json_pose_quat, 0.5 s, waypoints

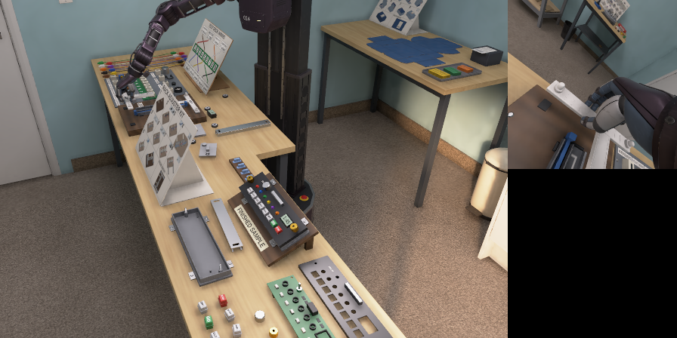R 520 -387 878, 0 0 -100, 86 -51 0, 17, tips 13 23 104, 20 52 106, 5 52 105, -8 35 48, -17 32 45. Base. Camera 1606 1142 1707, -66 -51 -55, -61 79 0
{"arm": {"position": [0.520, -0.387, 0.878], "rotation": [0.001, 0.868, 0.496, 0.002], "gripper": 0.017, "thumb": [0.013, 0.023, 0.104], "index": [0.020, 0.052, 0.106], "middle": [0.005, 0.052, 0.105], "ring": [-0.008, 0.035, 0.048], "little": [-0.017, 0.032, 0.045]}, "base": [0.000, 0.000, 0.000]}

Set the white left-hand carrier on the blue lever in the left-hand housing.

{"arm": {"position": [0.522, -0.389, 0.841], "gripper": 0.002, "thumb": [0.015, 0.042, 0.098], "index": [0.018, 0.042, 0.102], "middle": [0.005, 0.043, 0.102], "little": [-0.017, 0.033, 0.046]}}
